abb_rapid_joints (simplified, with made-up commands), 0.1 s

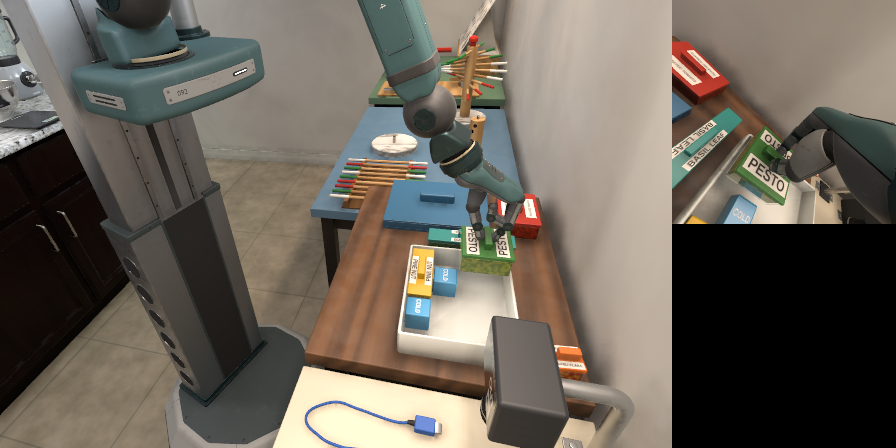R joints -13 59 97 -13 -6, 638 147 125, 1 -6 -100, 95 30 -1, 2, tips 15 35 124, 16 57 125, 7 45 63. Torso joints 881. Base. Camera 746 -420 538, -49 65 -58, 83 56 -7
MoveAbsJ [-13.2,59.3,97.5,-13.5,-5.8], v10, fine, tool0;
g_MoveTo 1.6;
Set_thumb [15.4,34.5,124.4];
Set_index [15.9,57.0,125.3];
Set_middle [6.8,45.1,62.9];
Set_torso [881.5];
Set_base [0.0,0.0,0.0];

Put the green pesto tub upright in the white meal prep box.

MoveAbsJ [-13.1,60.5,97.0,-14.5,-6.0], v50, fine, tool0;
g_MoveTo 0.6;
Set_thumb [16.2,41.8,122.1];
Set_index [17.0,50.1,123.1];
Set_middle [6.8,45.1,62.7];
Set_base [-0.2,0.0,0.0];
